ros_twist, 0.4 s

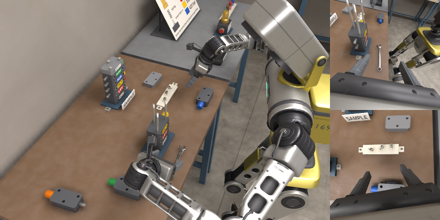R 393 -278 960, 46 1 -89, 1 -100 -1, 79. L 402 212 1004, -26 -78 -57, -95 32 0, 79. Base. Camera 289 853 1856, 14 -71 -69, -98 -19 0

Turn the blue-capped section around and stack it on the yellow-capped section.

right_twist: {linear: {x: -0.050, y: -0.084, z: -0.005}, angular: {x: 0.07, y: 0.39, z: -0.99}}
right_gripper: {position: 0.079}
left_twist: {linear: {x: 0.000, y: 0.000, z: 0.000}, angular: {x: 0.00, y: 0.00, z: 0.00}}
left_gripper: {position: 0.079}
cmd_vel: {linear: {x: 0.000, y: 0.000}, angular: {z: 0.000}}
